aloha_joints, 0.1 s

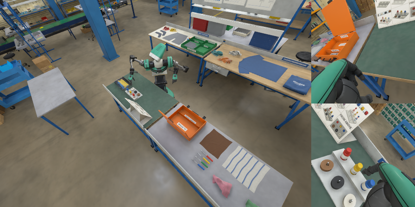R joints 77 130 -60 135 85 -59 43, 342 -476 192, 0 1 -100, 89 -46 0, 96, tips 15 -13 123, 24 101 126, 7 106 125, -10 40 66, -21 39 60. L joints 33 59 -4 137 63 -85 39, 450 203 183, 6 -19 -98, -98 19 -9, 23, tips 15 -21 124, 15 -73 125, 6 -43 74, -10 -40 66, -21 -39 60. Torso joints 196. Base. Camera 2052 9 1656, -63 -6 -78, 5 99 -12
[0.574, 1.030, -0.078, 2.382, 1.107, -1.485, 0.674, 0.24, 0.015, -0.021, 0.124, 0.015, -0.073, 0.125, 0.006, -0.043, 0.074, -0.010, -0.040, 0.066, -0.021, -0.039, 0.060, 1.349, 2.271, -1.044, 2.348, 1.486, -1.024, 0.745, 1.00, 0.015, -0.013, 0.123, 0.024, 0.101, 0.126, 0.007, 0.106, 0.125, -0.010, 0.040, 0.066, -0.021, 0.039, 0.060, 0.196, 0.000, 0.000, 0.000]

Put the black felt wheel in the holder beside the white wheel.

[0.574, 1.030, -0.078, 2.383, 1.107, -1.485, 0.674, 0.23, 0.015, -0.020, 0.124, 0.015, -0.073, 0.125, 0.006, -0.043, 0.074, -0.010, -0.040, 0.065, -0.021, -0.039, 0.059, 1.369, 2.332, -1.027, 2.367, 1.517, -1.053, 0.757, 1.00, 0.015, -0.013, 0.123, 0.024, 0.105, 0.124, 0.007, 0.106, 0.125, -0.010, 0.041, 0.066, -0.021, 0.039, 0.059, 0.196, 0.000, 0.000, 0.000]
